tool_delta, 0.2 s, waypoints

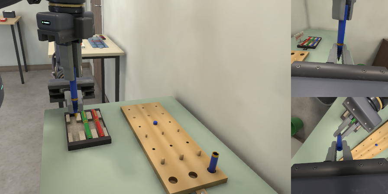R -144 162 440, 0 100 0, 36 0 93, 13. L -144 239 438, 36 0 -93, -93 0 -36, 10. Base. Camera 374, 3 43 90, 100 -6 0

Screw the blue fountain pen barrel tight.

R500500500500500558496 L500500500500500500490 B500500500
